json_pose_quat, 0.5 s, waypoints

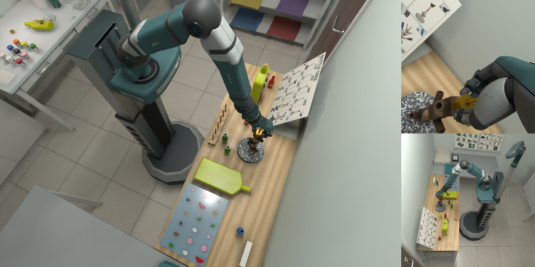R 585 31 254, -7 -7 -100, 99 13 -8, 20, tips 13 29 124, 21 65 125, 4 64 124. Base. Camera 550 -421 1163, -21 35 -91, 91 41 -6
{"arm": {"position": [0.585, 0.031, 0.254], "rotation": [0.003, -0.659, -0.750, 0.048], "gripper": 0.020, "thumb": [0.013, 0.029, 0.124], "index": [0.021, 0.065, 0.125], "middle": [0.004, 0.064, 0.124]}, "base": [0.000, 0.000, 0.000]}

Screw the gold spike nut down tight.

{"arm": {"position": [0.585, 0.028, 0.257], "rotation": [0.137, -0.863, -0.424, -0.237], "gripper": 0.006, "thumb": [0.016, 0.041, 0.120], "index": [0.021, 0.059, 0.123], "middle": [0.004, 0.062, 0.124]}}
